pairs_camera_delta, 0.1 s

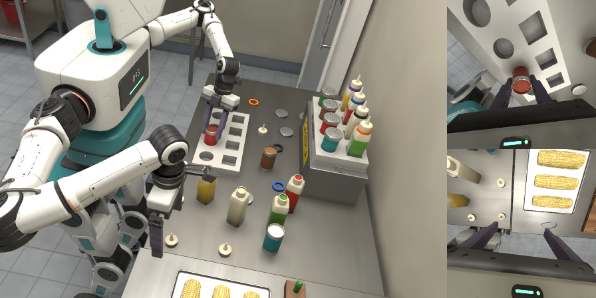R -131 185 868, -11 75 66, -21 63 -75, 128. L -44 -58 1367, -24 86 46, 85 42 -33, 49. Base. Camera 1780, 11 -75 -66

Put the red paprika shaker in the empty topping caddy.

R: position x=+0 y=+0 z=+0 | L: position x=+0 y=+2 z=+2 rotation rx=+0.0 ry=+0.0 rz=-0.1 grip=-10
